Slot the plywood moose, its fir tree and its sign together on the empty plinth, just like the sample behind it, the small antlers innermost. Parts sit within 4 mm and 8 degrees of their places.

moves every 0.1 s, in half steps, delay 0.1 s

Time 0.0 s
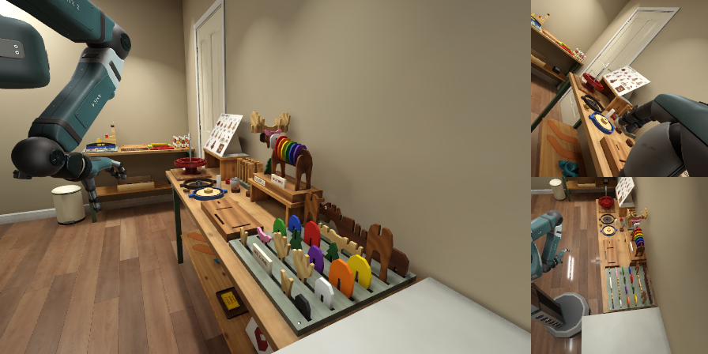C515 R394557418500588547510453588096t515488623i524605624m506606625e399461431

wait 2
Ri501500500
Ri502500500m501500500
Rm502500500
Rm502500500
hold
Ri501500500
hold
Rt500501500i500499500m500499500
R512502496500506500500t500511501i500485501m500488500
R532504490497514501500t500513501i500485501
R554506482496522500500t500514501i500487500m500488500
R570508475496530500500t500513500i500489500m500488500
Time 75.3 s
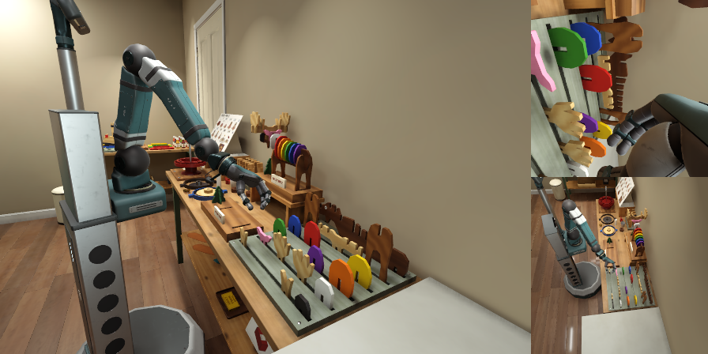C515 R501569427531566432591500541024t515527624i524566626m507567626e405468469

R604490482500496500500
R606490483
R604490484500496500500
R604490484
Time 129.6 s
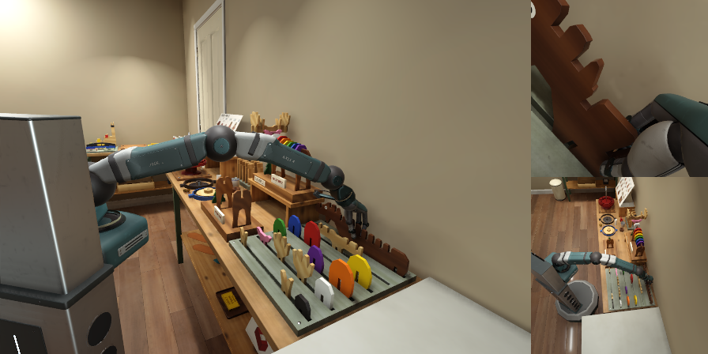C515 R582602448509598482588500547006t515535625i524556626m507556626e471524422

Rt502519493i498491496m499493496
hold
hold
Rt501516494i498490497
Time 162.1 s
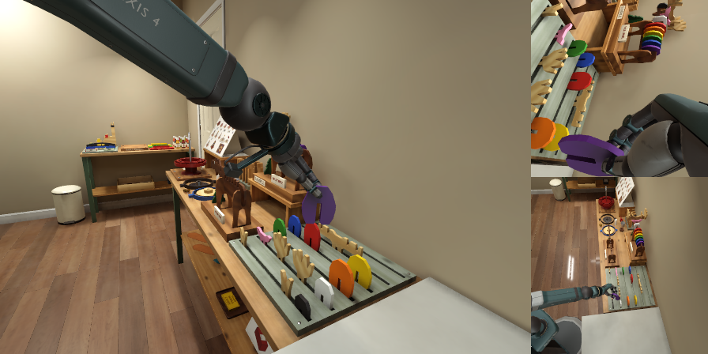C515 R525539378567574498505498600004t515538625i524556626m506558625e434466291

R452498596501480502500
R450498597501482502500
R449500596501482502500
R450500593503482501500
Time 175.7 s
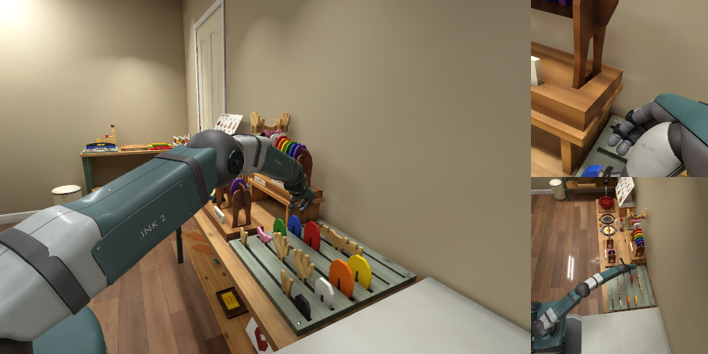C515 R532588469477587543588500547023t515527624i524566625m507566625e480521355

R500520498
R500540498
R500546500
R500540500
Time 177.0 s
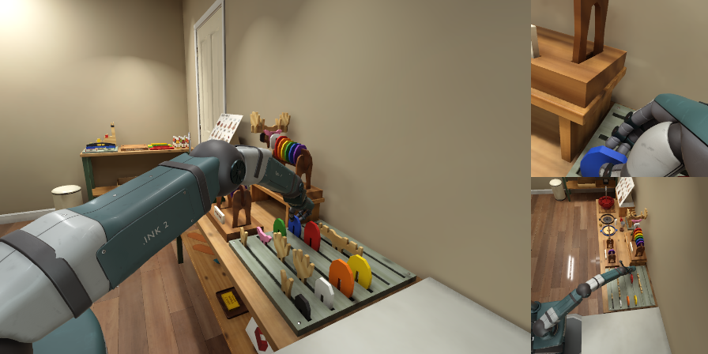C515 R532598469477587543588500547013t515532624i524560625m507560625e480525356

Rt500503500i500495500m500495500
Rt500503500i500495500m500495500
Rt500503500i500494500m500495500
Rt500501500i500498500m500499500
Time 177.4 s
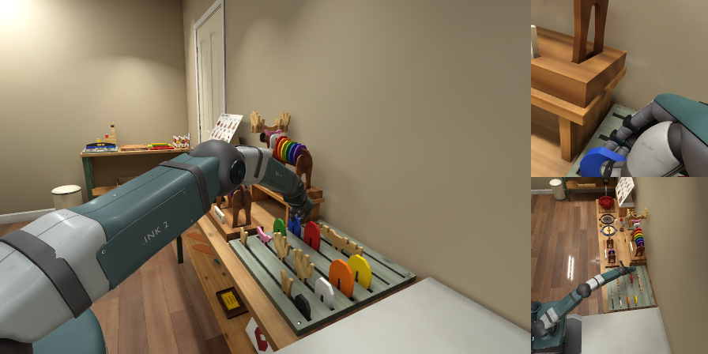C515 R532598469477587543588500547006t515533624i524555626m507555626e480525356

Rt501505499i499498499m499499499
Rt501510497i499497498m499497498
Rt501511496m499496497
Ri499496498
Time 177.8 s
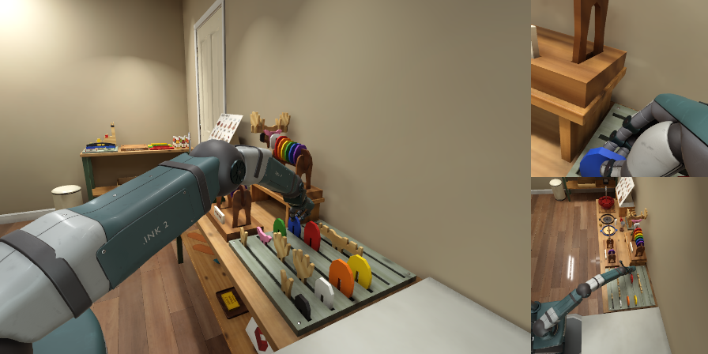C515 R532598469477587543588500547005t515535624i524555626m506555625e480525356

Rt501510497i498494498m500494498
hold
hold
hold
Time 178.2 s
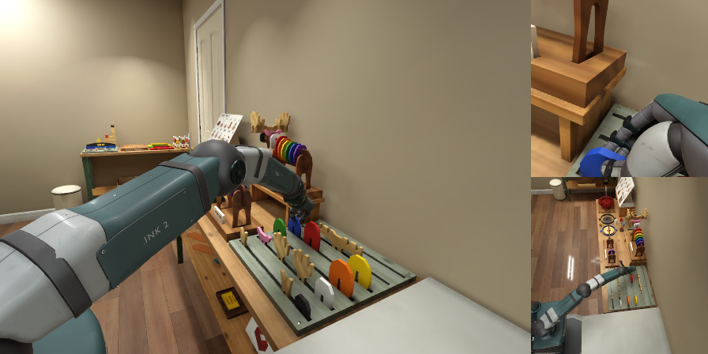C515 R532598469477587543588500547005t515534624i523554626m506554626e480525356

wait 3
R500496500
R500480500
R500458500
R492434500500498500500
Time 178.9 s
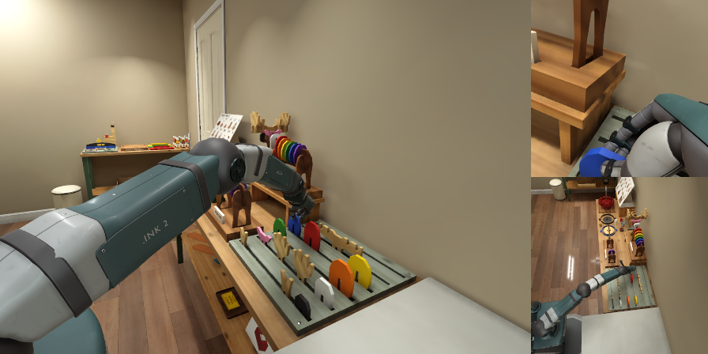C515 R532593469477587543588500547005t515534624i523554626m506554626e480523355

R479418502
R460412503498494500500
R445414506498492500500
R437416508500492500500
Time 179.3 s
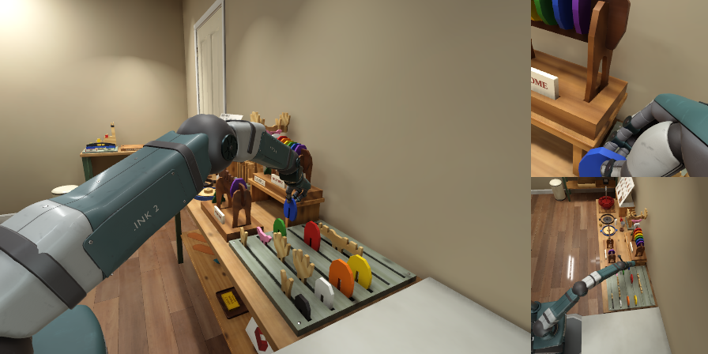C515 R525575470475587542586500551005t515535624i523554626m506554626e476512353

R433418508500492500500
R431416507500490500500
R431418507500490500500
R430418509500490502500
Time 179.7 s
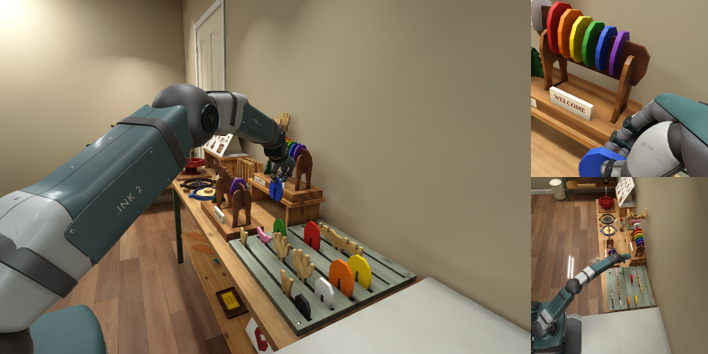C515 R510557471473587541582499557005t515535624i523554626m506554626e468502350

R430420509500490502500
R424426510500490500500
R414436510500488500500
R406454510500486500500
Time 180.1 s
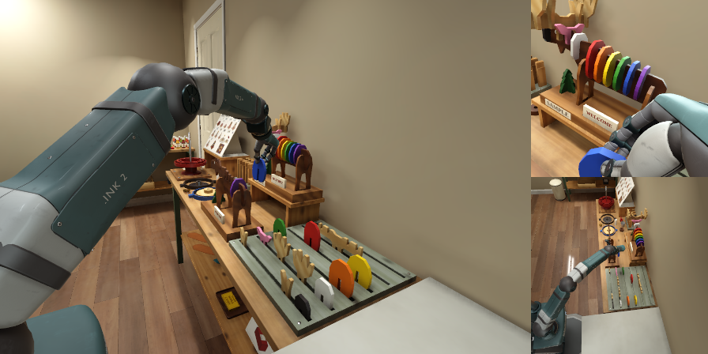C515 R493541473469587538578500563005t515535624i523554626m506554626e462496348

R399470510500486500500
R395484510500486502500
R392494509500486502500
R392500509500484500500
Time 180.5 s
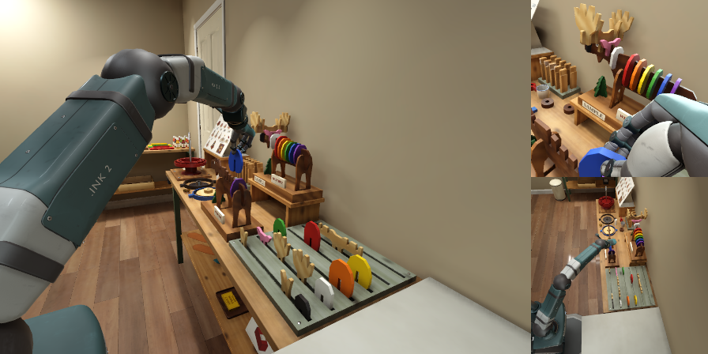C515 R471537475465587535570500571005t515535624i523554626m506554626e454493347

R392502509500484500500
R393502509500484502500
R393502509500484502500
R392504509500484502500
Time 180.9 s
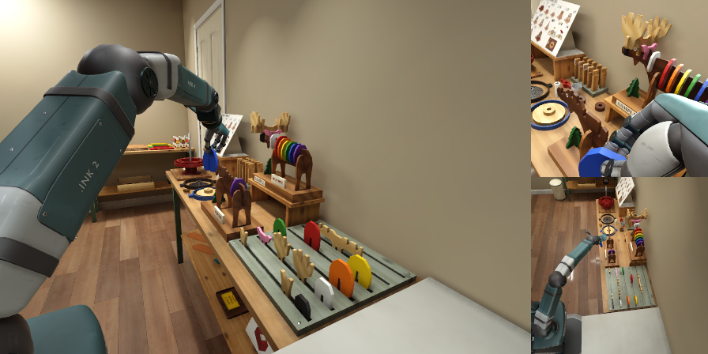C515 R448537477461587530561500579005t515535624i523554626m506554626e446492348

R392502509500484502500
R392502509500484500500
R392502509500484500500
R393502509502486502500
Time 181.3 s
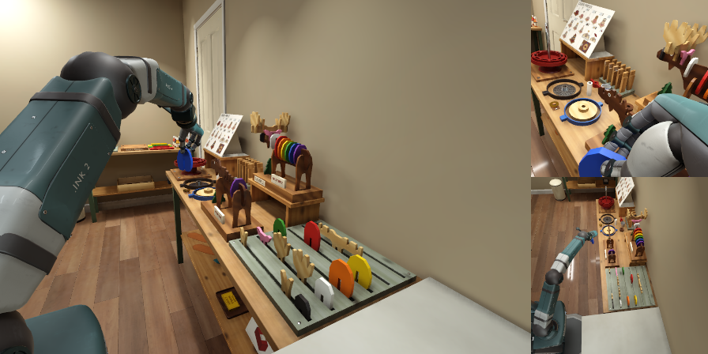C515 R425538478457587525551501586005t515535624i523554626m506554626e438495350

R396504508502486502500t500511497i500495498m499495497
R407502506500488500500
R423502505500490500500
R454500504
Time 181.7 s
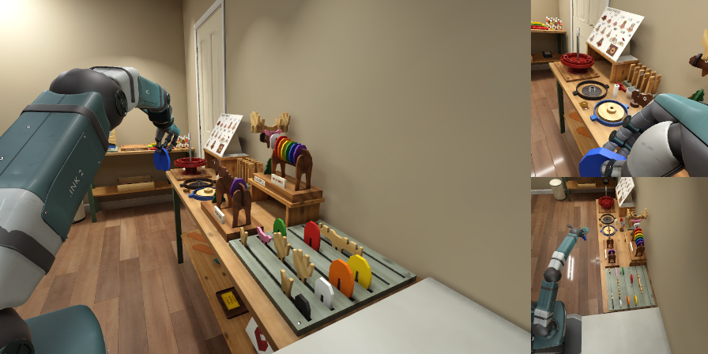C515 R405539480455587521543501590004t514535624i524554625m506554625e431501354

R484498500500498500500
hold
hold
B500500499
B499500495
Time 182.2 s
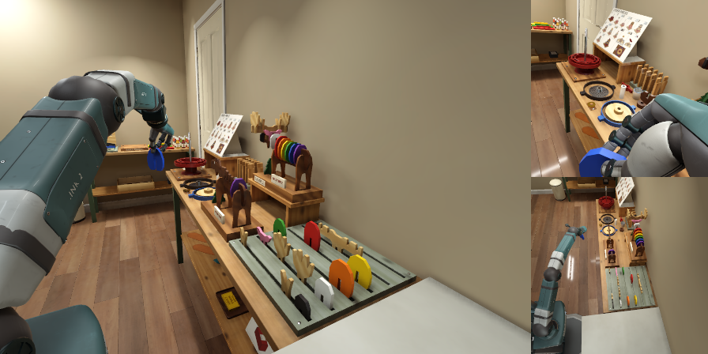C515 R403539480455587520542501591004t514535624i524554625m506554625e430502354

B497500488
B495500479
B493500469
R502500500 B491500461
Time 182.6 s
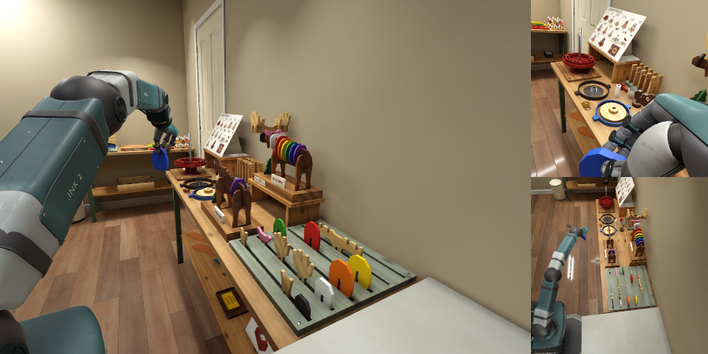C515 R411539480456587522546501589004t514535624i524554625m506554625e433502353

B489500454
R502500498 B488501447
R502498498 B486501440
B485501435
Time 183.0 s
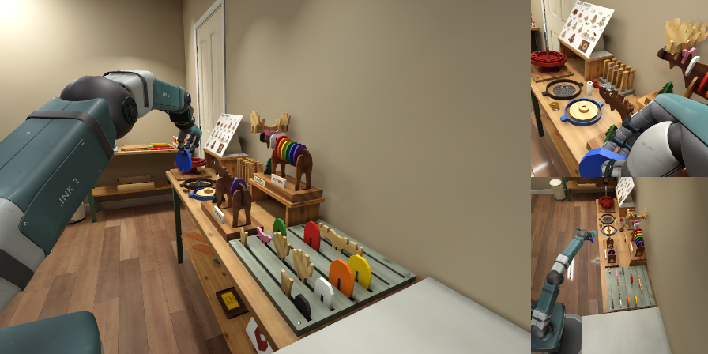C515 R437539478460587529559501581004t514535624i524554625m506554625e441502349

B484501430
B483501425
R502500498 B482501422
R502500498 B482502421
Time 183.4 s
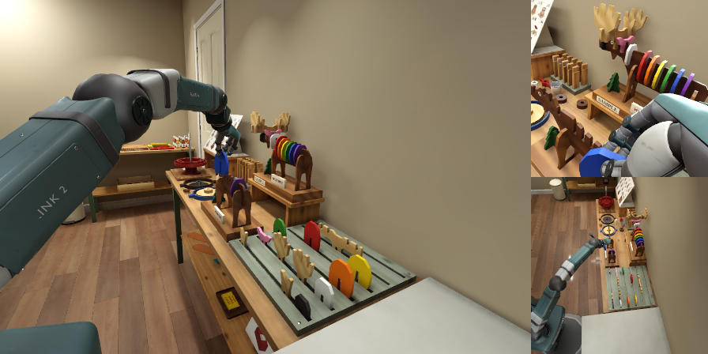C515 R474539469467587537575501566004t514535624i524554625m506554625e450502341

B481502419
B481502419
B482502421
R500498500 B482502422
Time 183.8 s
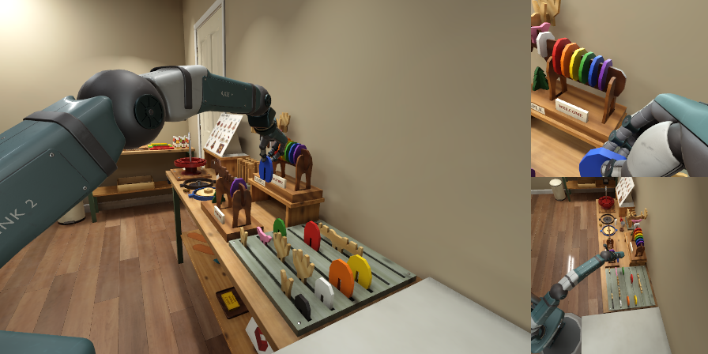C515 R513539448477587544589501545004t514535624i524554625m506554625e458502331

B482502425
B483501429
B484501433
B486501437
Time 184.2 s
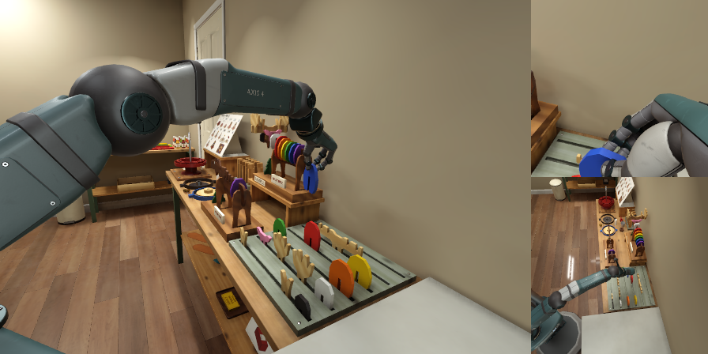C515 R542539422487587548597501524004t514535624i524554625m506554625e462502320

B487501443
R500500500 B489501450
R499500501 B490501457
B492501465
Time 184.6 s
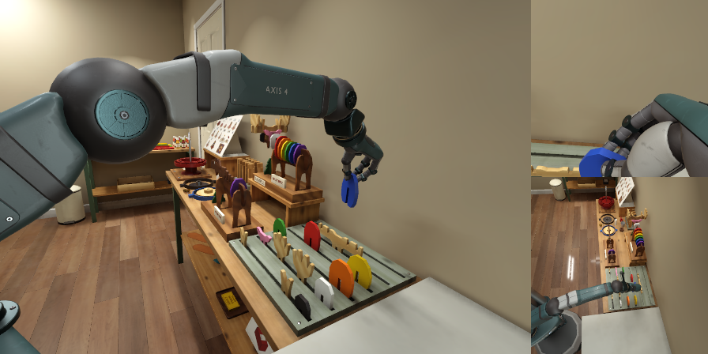C515 R560539398496587549600501507004t514535624i524554625m506554625e464502312

B494501474
R497498500 B496501483
R498500503t502511497i498495498m500494497 B498501491
R499500502
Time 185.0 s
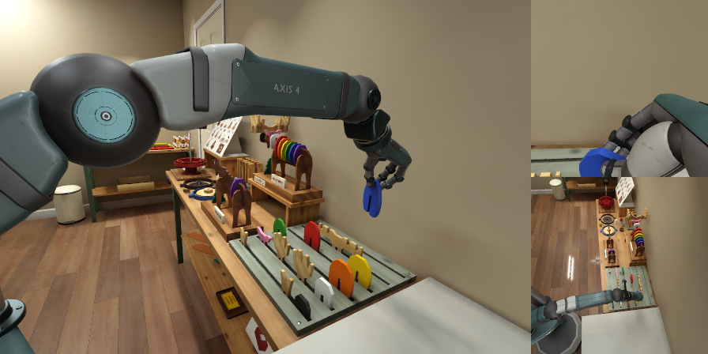C515 R566539388499587550600501500004t514535624i524554625m506554625e464502309

B497501498
B493501496
B489501494
B485501494
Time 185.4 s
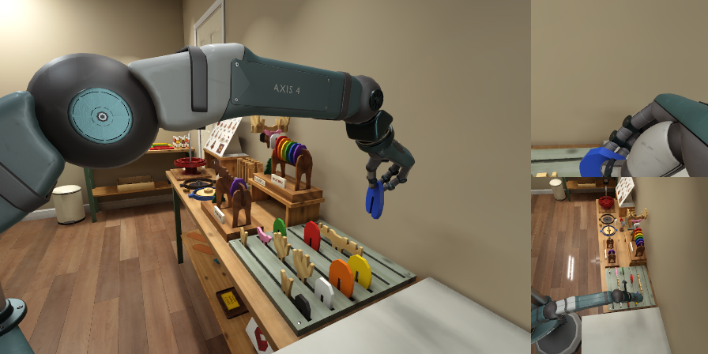C515 R565539387500587550600501499004t515535624i524554625m506554625e462502309

B481501493
B478501492
B475501491
B472501490
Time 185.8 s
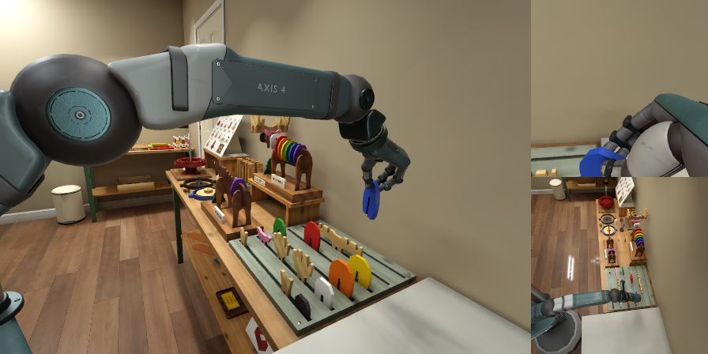C515 R562539385501587550600501495004t515535624i524554625m506554625e456502312

B469500489
B465500487
B462501484
B459501481
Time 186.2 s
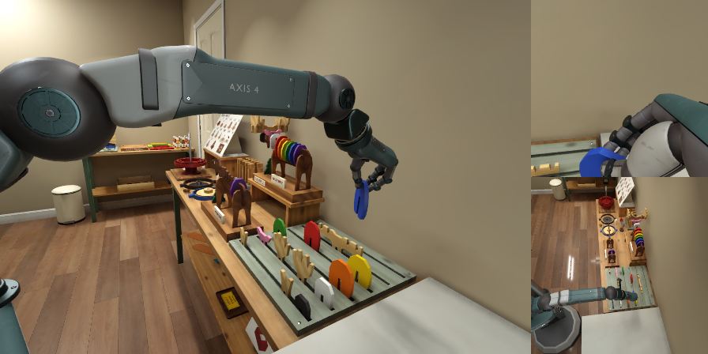C515 R556539385504587550600501490004t515535624i524554625m506554625e445502318

B456501481
B453500480
R498498499 B450500478
B448501474
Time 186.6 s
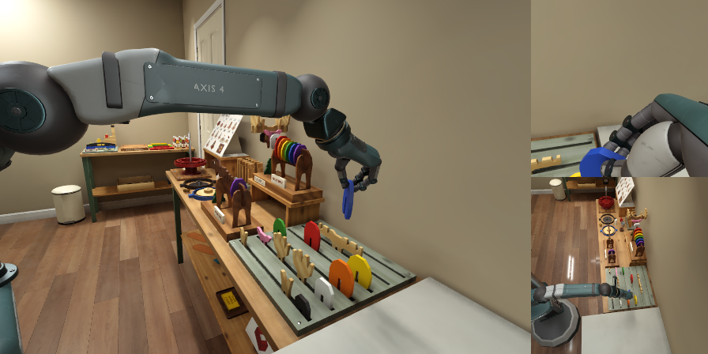C515 R547539386507587549599501484004t515535624i524554625m506554625e432502327

B445501471
R501500498 B442501472
B440501470
B438501468
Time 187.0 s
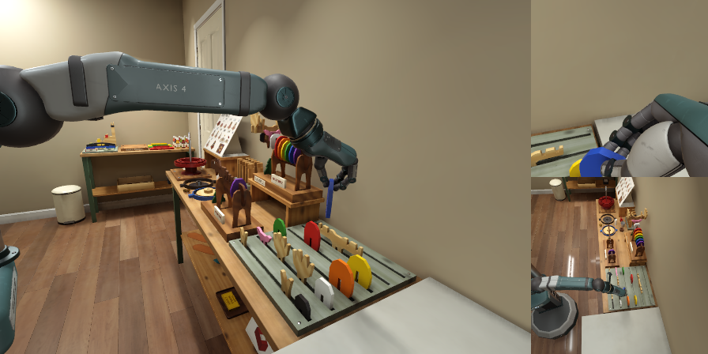C515 R536539387512587548597501475004t515535624i524554625m506554625e416502338

B436501466
B435502465
B433502463
B431502464
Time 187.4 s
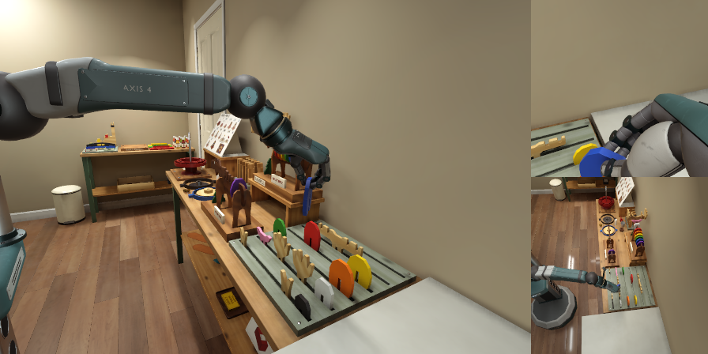C515 R524539388517587547594501465004t515535624i524554625m506554625e399502353

B430502463
B428503462
B428503462
B427503462
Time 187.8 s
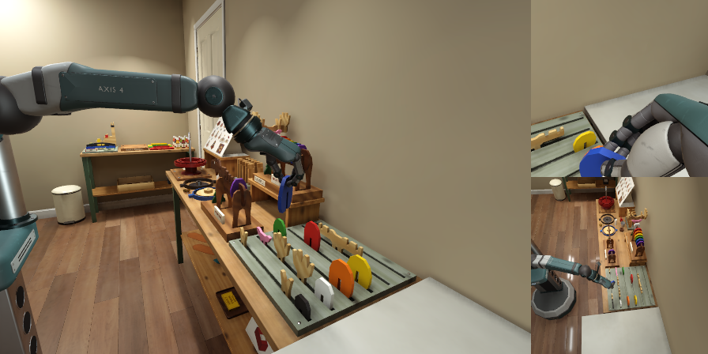C515 R511539391522587545589501454004t515535624i524554625m506554625e383502371

B426503462
B425503462
B425503462
B425503461
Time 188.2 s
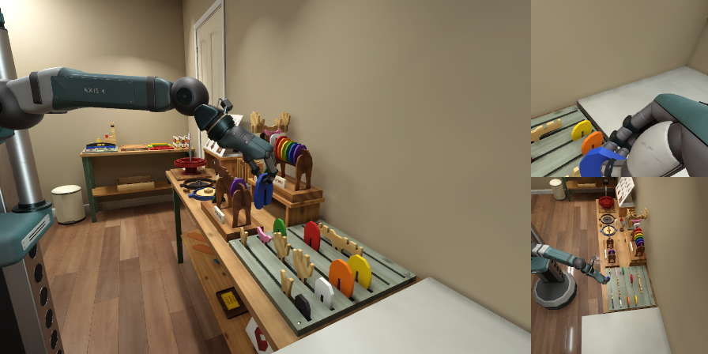C515 R498539396527587542583501444004t515535624i524554625m506554625e368502392

B425503461
B424503461
B424503461
B425503462
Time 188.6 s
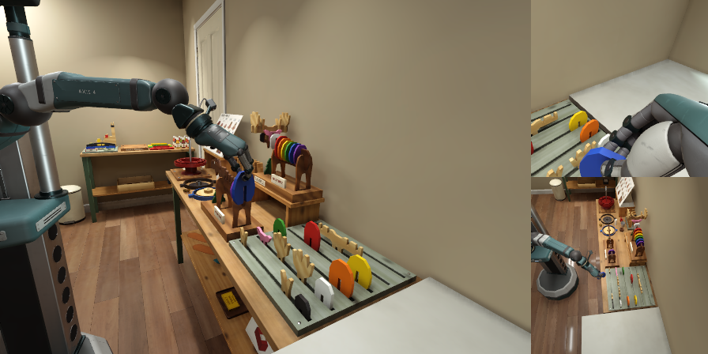C515 R486539403532587538575501434004t515535624i524554625m506554625e356502414

B426503462
B427503463
B428503464
B429502465
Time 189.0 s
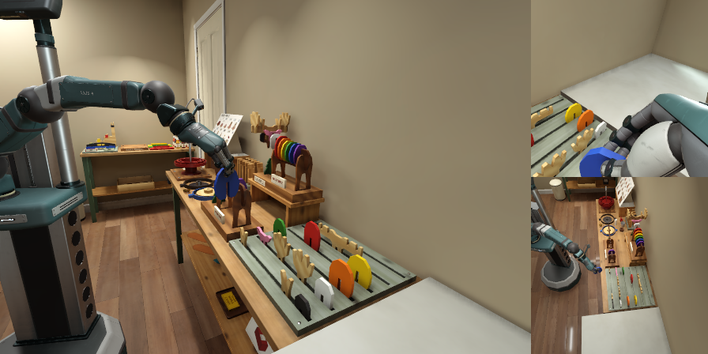C515 R474539411537587534567501425004t515535624i524554625m506554625e347502438

B430502465
B432502465
B434502466
B435502467
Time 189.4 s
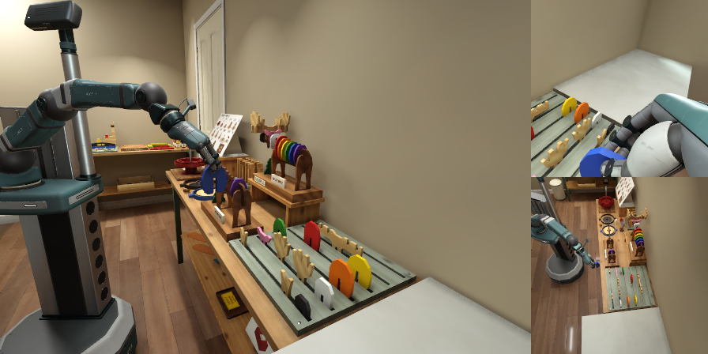C515 R464539420540587530558501419004t515535624i524554625m506554625e341502460

Rt500511496 B437502467
B439502469
B441502470
B444502472
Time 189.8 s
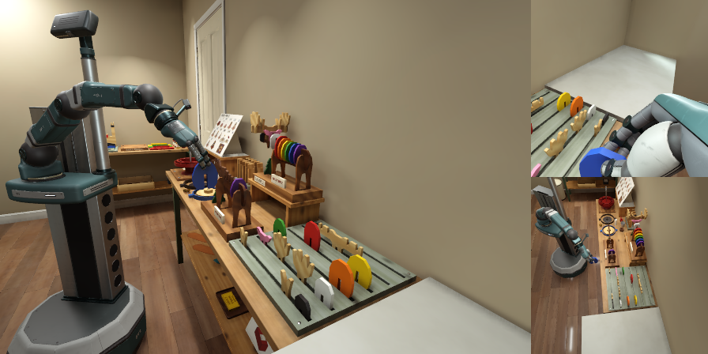C515 R456539429543587525549501413004t514535624i524554625m506554625e338502481

B447502473
B449501475
B451501477
B454501478
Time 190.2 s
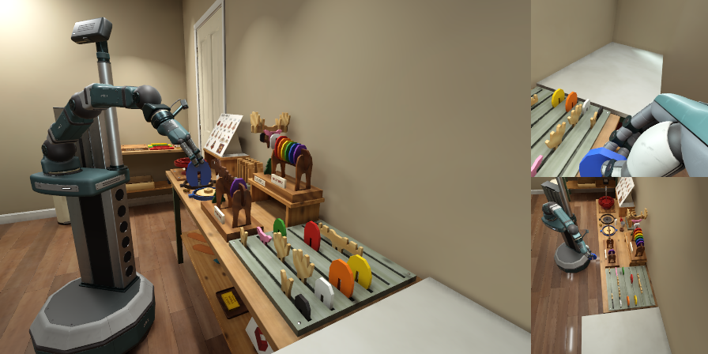C515 R451539437545587522542501409004t514535624i524554625m506554625e337502499

B457501478
B461501480
R500500500 B464501482
R501500502 B467501485
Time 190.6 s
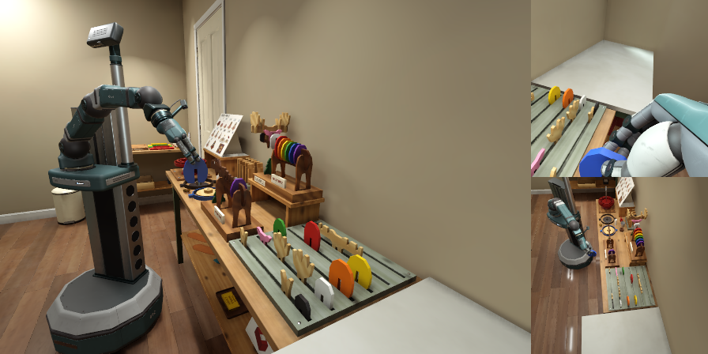C515 R446539443546587518535501406004t514535624i524554625m506554625e337502512

B469500486
B473500488
B477500489
B480500490
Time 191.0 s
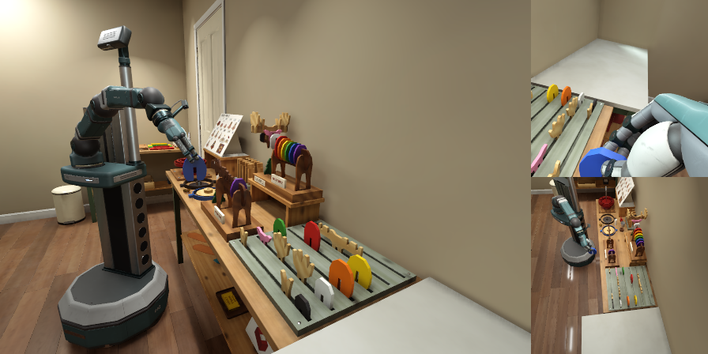C515 R444539449547587516531501405004t514535624i524554625m506554625e338502522

B483500491
B487500492
B491500494
B494500495
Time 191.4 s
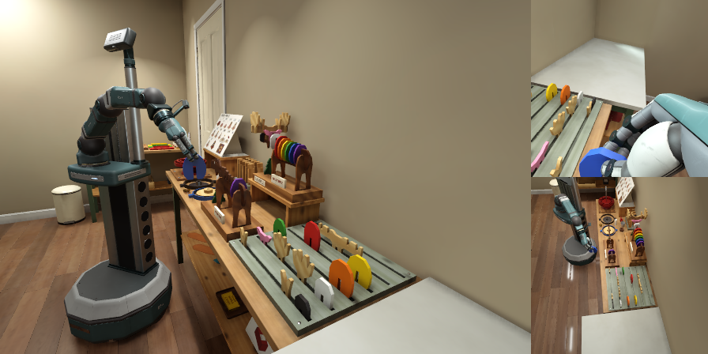C515 R443539452547587515529501404004t514535624i524554625m506554625e339502527

B498500498
B500500507
B500500522
R502498503 B500500539
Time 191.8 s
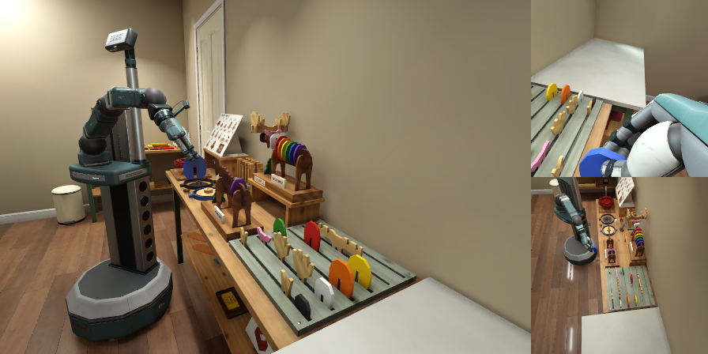C515 R445539454547587516530501405004t514535624i524554625m506554625e340502529

B500500554
R501500502 B500500563
B500500566
B500500565
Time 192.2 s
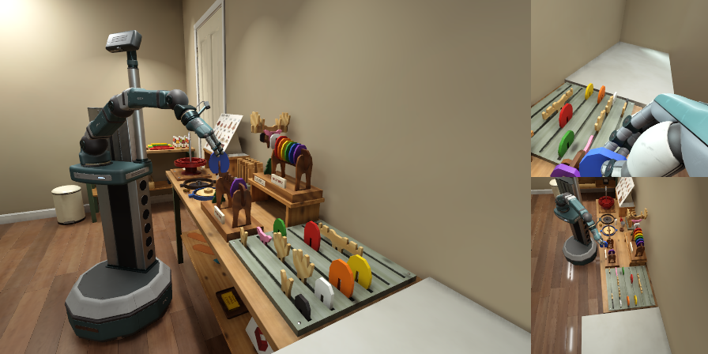C515 R466539483544587524546501411004t514535624i524554625m506554625e350502539

B500500560
B500500551
B500500538
B500500521
